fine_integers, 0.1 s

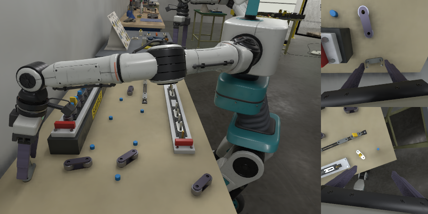R 449 -269 187, 0 0 -100, 0 -100 0, 128. L 492 705 34, 20 17 -97, -63 78 0, 75. Base. Camera -28 985 479, 37 -81 -46, -90 -44 5
44910,-26874,18692,-31408,4,-8,12800,49179,70525,3401,-9644,27249,1336,7478,0,0,0

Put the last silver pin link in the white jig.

44916,-26883,18686,-31408,5,-8,12800,49179,70526,2900,-9636,27251,1328,7478,0,0,1
